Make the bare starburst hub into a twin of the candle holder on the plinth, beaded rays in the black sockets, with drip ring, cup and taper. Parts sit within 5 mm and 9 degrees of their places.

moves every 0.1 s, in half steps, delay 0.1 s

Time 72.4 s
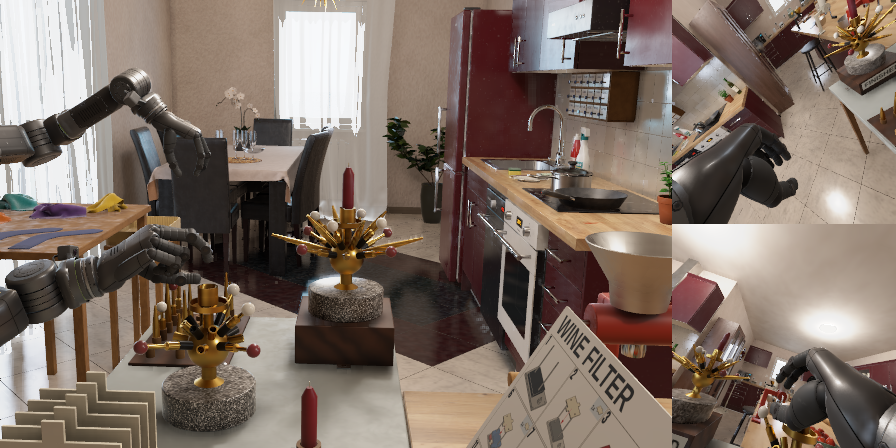C511 R448567504587538532543410489027t515526625i524568626m506567626r490540566l479539560e353591424 L415550645509600501401509492026t515474625i521433625m504433625r488433622l472430609e320538668

R521530610501500503500e539558612
R515530608498502504500e531548611
R508528600491508509500e529538610
R503526587486516516500e531526606
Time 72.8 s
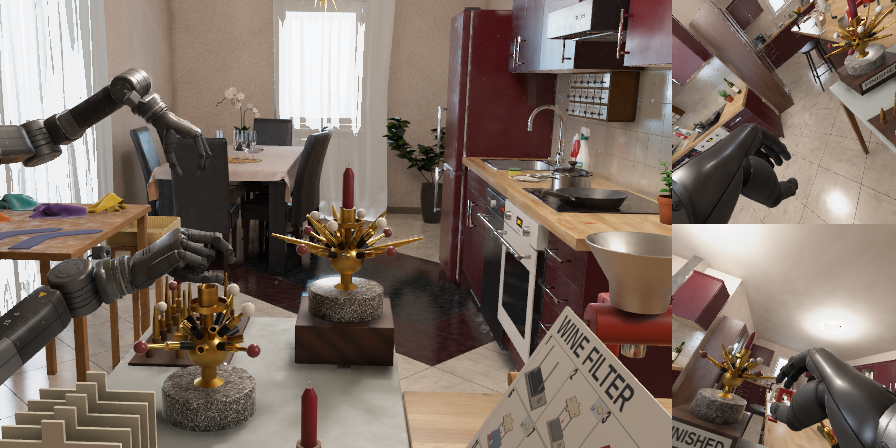C511 R453574526587540530544411489027t515526625i524568626m506567626r490540566l479539560e362603447 L415550645509600501401509492026t515474625i521433625m504433625r488433622l472430609e320538668

R499520574480516524500
R498518563479514528500
R498516554477512531500
R496516549479510532500e542490578
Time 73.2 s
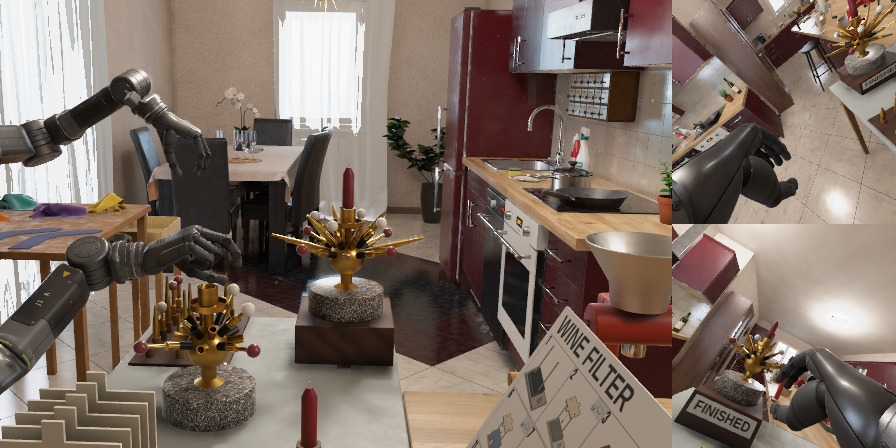C511 R452579541581556515558418496027t515526625i524568626m506567626r490540566l479539560e369607467 L415551645509600501401509492026t515474625i521433625m504433625r488433622l472430609e320538668

R496512544480508535500e559472559
R495512540480506535500e570460549
R497510536480506535500e557462554
R496512533480504535500
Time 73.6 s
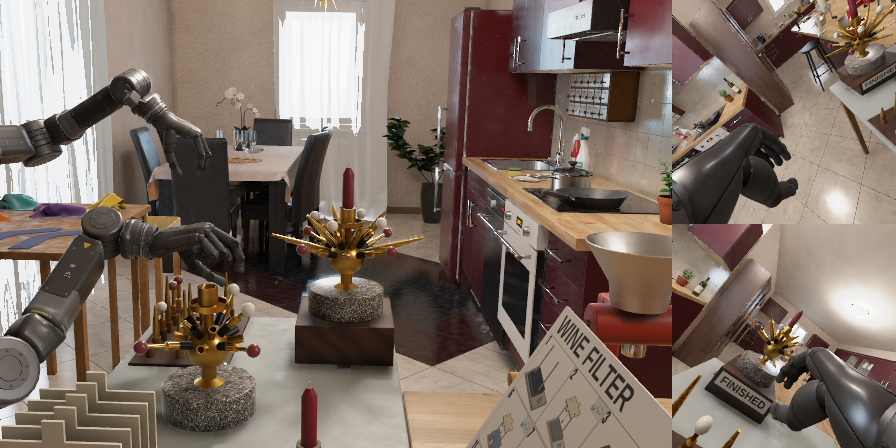C511 R451583549566575501575434503027t515526625i524568626m506567626r490540566l479539560e379602480 L415550645509600501401509492026t515474625i521433625m504433625r488433622l472430609e320538668

R494510532480504535500
R495510531482504536500
R497510527482504536500
R496512524482502536500e528460554
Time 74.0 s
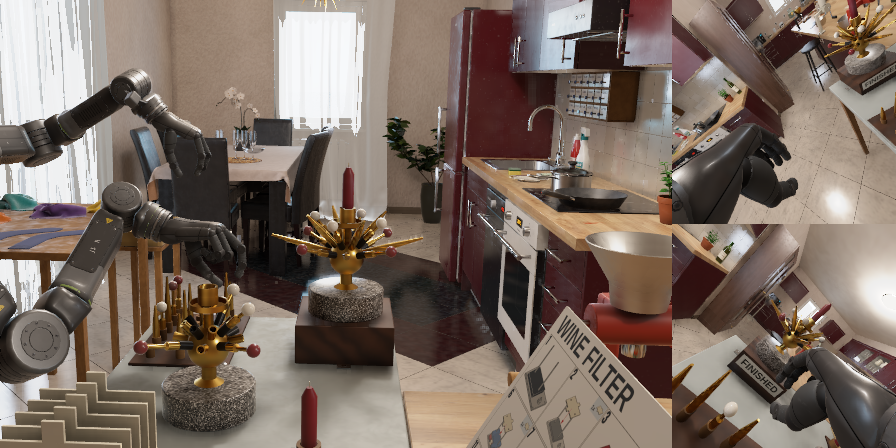C511 R450586556546588488589455508027t515526625i524568626m506567626r490540566l479539560e385597493 L415551645509600501401509492026t515474625i521433625m504433625r488433622l472430609e320538668

R496512524482502536500e541450540
R496512524482502536500e549440533
R495516526484502536500e544438533
R493520525484502535500e538440532
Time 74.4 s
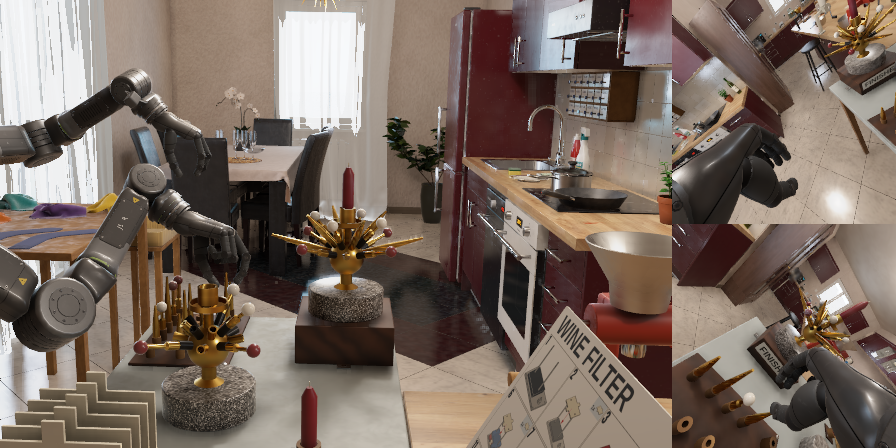C511 R448589561522594475597480511027t515526625i524568626m506567626r490540566l479539560e392587503 L415551645509600501401509492026t515474625i521433625m504433625r488433622l472430609e321538668

R493528525487502529500e524452529
R492536523490502522500e514468522
R492538512e510482507
R497536503498500504500e510494493
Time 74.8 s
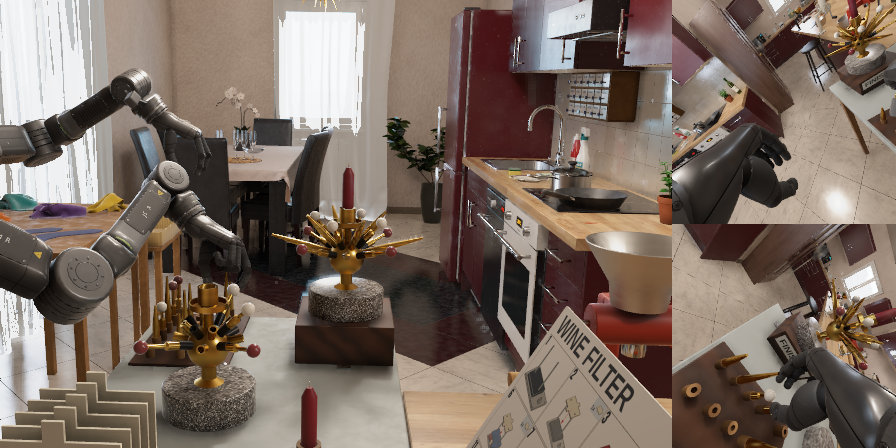C511 R446596566504594466599499510027t515526625i524568626m506567626r490540566l479539560e398577508 L415551645509600501401509492026t515474625i521433625m504433625r488433622l472430609e320538668

R499520497e506496492
R500508496
hold
hold
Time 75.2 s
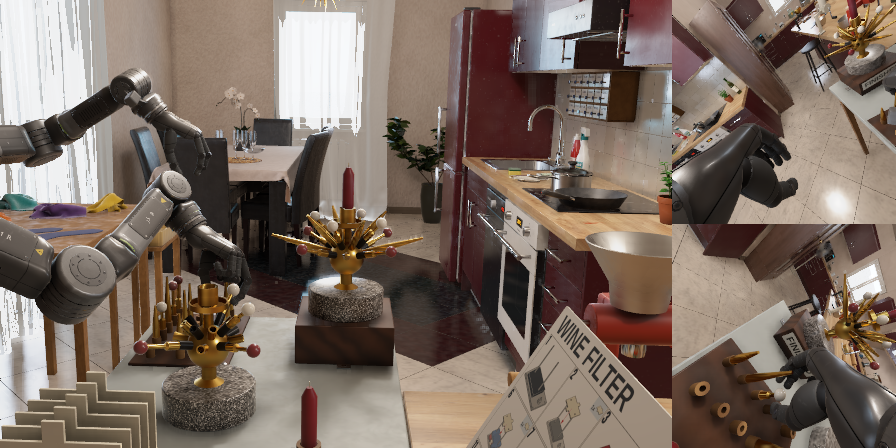C511 R446600566504594466599500510027t515526625i524568626m506567626r490540566l479539560e399576507 L415550645509600501401509492026t515474625i521433625m504433625r488433622l472430609e321538668

hold
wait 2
R495496498
hold
hold
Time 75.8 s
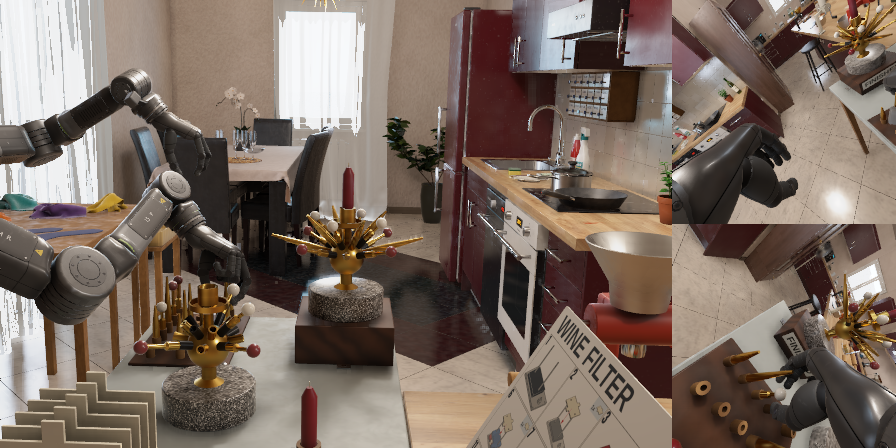C511 R446600566504594466599500510027t515526625i524568626m506567626r490540566l479539560e399577506 L415551645509600501401509492026t515474625i521433625m504433625r488433622l472430609e320538668

hold
R498498495t500506500i500494500m500494500
Rt500507500i500493500e508492497
Ri499493499m500494499
Rt500506499i499493499m500494499e511486496
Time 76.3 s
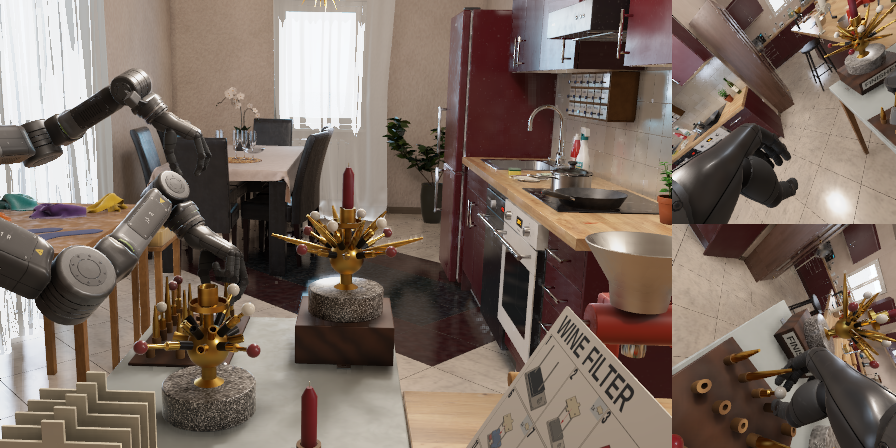C511 R446600566504594466599500510016t515532625i524562626m506562626r490540566l479539560e400577506 L415551645509600501401509492026t515474625i521433625m504433625r488433622l472430609e320538668

Rt500503500i500494500m500494500
Rt500503499i500499500m500499500
Rt501508497i499499498m500499498r500500498l500500498
Rt501509497i499499499m500499498r500500497l500500497e507492499
